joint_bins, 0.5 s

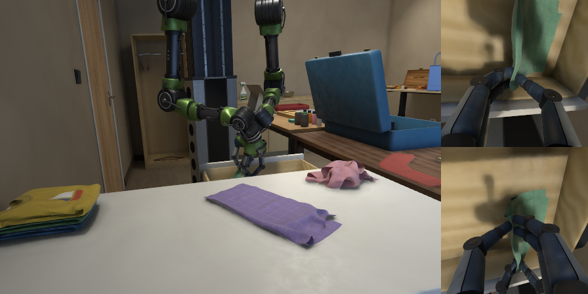R joints -32 -16 100 25 -66 132, 304 -45 765, -11 -15 -98, -25 -95 18, 0, tips 0 -12 144, 12 5 145, -12 4 146. L joints -46 -29 104 50 -55 98, 185 -12 765, 1 -17 -98, -26 -95 17, 0, tips 0 9 146, 12 -7 148, -12 -8 148. Torso joints 700. Base. Camera 1212 -634 1149, -87 44 -24, 46 89 -4

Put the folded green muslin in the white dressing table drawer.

121 134 119 124 132 134 0 128 128 128 128 128 128 128 128 128 142 127 123 138 121 110 0 128 128 128 128 128 128 128 128 128 128 128 128 128
